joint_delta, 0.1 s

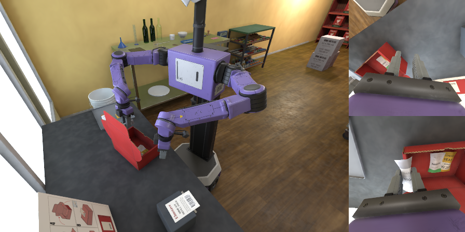R joints 93 43 78 103 -65 -94 85, 509 -156 123, 7 -1 -100, -6 100 -1, 25. L joints 103 42 67 93 -50 -81 16, 538 164 137, -1 -18 -98, 79 60 -12, 32. Torso joints 765. Base. Camera 908 563 763, -60 -52 -61, -65 76 -2

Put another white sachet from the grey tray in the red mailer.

R477395497410481532552499 L500500500500500501500500 B500500500
